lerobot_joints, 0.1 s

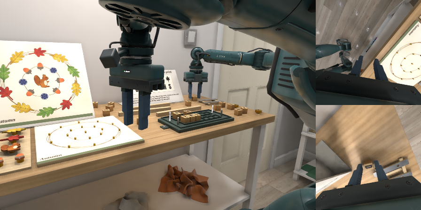R joints 80 63 -76 87 -94 95 -105, 487 -399 26, 0 1 -100, -79 -61 0, 35. L joints 112 58 -103 116 -78 90 -42, 404 243 92, 1 1 -100, 99 -15 1, 32. Torso joints 276. Base. Camera 166 587 234, 46 -85 -25, -88 -48 2
{"right_j1.pos": 80.1, "right_j2.pos": 63.4, "right_j3.pos": -75.8, "right_j4.pos": 86.7, "right_j5.pos": -93.9, "right_j6.pos": 95.1, "right_j7.pos": -105.2, "right_grip.pos": 32, "left_j1.pos": 112.2, "left_j2.pos": 57.7, "left_j3.pos": -103.4, "left_j4.pos": 115.6, "left_j5.pos": -77.8, "left_j6.pos": 90.1, "left_j7.pos": -42.0, "left_grip.pos": 29, "t1.pos": 276.5, "forward.pos": 0.0, "left.pos": 0.0, "turn_left.pos": 0.0}

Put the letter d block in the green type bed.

{"right_j1.pos": 79.7, "right_j2.pos": 63.4, "right_j3.pos": -75.9, "right_j4.pos": 86.8, "right_j5.pos": -94.1, "right_j6.pos": 94.6, "right_j7.pos": -105.4, "right_grip.pos": 2, "left_j1.pos": 112.2, "left_j2.pos": 57.7, "left_j3.pos": -103.4, "left_j4.pos": 115.6, "left_j5.pos": -77.8, "left_j6.pos": 90.1, "left_j7.pos": -42.0, "left_grip.pos": 29, "t1.pos": 276.5, "forward.pos": 0.0, "left.pos": 0.0, "turn_left.pos": 0.0}
